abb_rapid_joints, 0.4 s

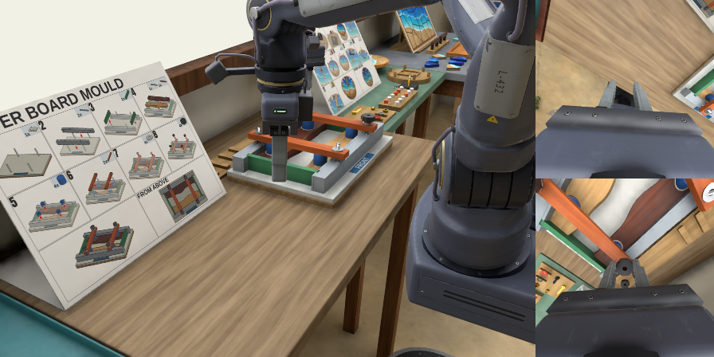R joints 20 46 43 77 -50 79 -111, 553 -205 132, 0 0 -100, 63 78 0, 29. L joints -75 -12 -71 116 -33 73 44, 331 298 192, 0 0 -100, 48 -88 0, 31. Torso joints 449. Base. Camera 5 892 515, 45 -77 -45, -86 -50 0
T_ROB_R: MoveAbsJ [20.0,45.6,43.2,76.7,-49.6,79.2,-110.7], vmax, fine, tool0;
T_ROB_R: g_MoveTo 28.7;
T_ROB_L: MoveAbsJ [-74.5,-12.0,-70.6,115.8,-32.9,72.8,44.5], vmax, fine, tool0;
T_ROB_L: g_MoveTo 30.7;
Set_torso [449.2];
Set_base [0.0,0.0,0.0];

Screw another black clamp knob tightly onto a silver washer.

T_ROB_R: MoveAbsJ [19.9,47.3,42.5,73.8,-50.2,79.5,-112.5], vmax, fine, tool0;
T_ROB_R: g_MoveTo 0.0;
Set_base [0.1,0.0,0.0];
